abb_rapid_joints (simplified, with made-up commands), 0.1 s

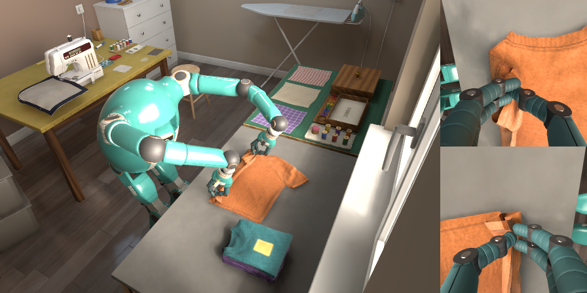R joints 127 49 -113 85 -53 75 48, 490 -128 48, -32 -1 -95, -95 0 32, 0, tips 0 -4 142, 12 7 145, -12 6 145. L joints 104 48 -77 64 -74 106 35, 531 193 56, -45 4 -89, 89 -8 -46, 0, tips 0 2 143, 12 1 142, -12 -8 146. Torso joints 392. Base. Camera 1032 -913 1066, -42 66 -62, 86 51 -5
T_ROB_R: MoveAbsJ [126.7,49.2,-112.5,85.4,-53.1,74.7,47.7], v10, fine, tool0;
T_ROB_R: g_MoveTo 0.0;
T_ROB_R: Set_thumb [0.0,-4.2,142.4];
T_ROB_R: Set_index [11.5,7.1,145.3];
T_ROB_R: Set_middle [-11.5,6.4,145.1];
T_ROB_L: MoveAbsJ [104.3,48.0,-76.5,64.0,-73.9,106.1,35.2], v10, fine, tool0;
T_ROB_L: g_MoveTo 0.0;
T_ROB_L: Set_thumb [0.0,2.4,142.6];
T_ROB_L: Set_index [11.5,0.9,142.5];
T_ROB_L: Set_middle [-11.5,-8.1,145.9];
Set_torso [392.1];
Set_base [0.0,0.0,0.0];

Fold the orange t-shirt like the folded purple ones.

T_ROB_R: MoveAbsJ [126.0,48.3,-112.5,83.6,-52.9,75.3,47.0], v80, fine, tool0;
T_ROB_R: Set_thumb [0.0,9.8,135.0];
T_ROB_R: Set_index [11.5,-6.8,138.9];
T_ROB_R: Set_middle [-11.5,-6.8,138.9];
T_ROB_L: MoveAbsJ [105.1,45.2,-77.1,58.5,-75.7,106.5,30.5], v300, fine, tool0;
T_ROB_L: Set_thumb [0.0,-12.0,134.3];
T_ROB_L: Set_index [11.5,7.8,138.5];
T_ROB_L: Set_middle [-11.5,7.9,138.6];
Set_base [0.2,-0.2,0.0];
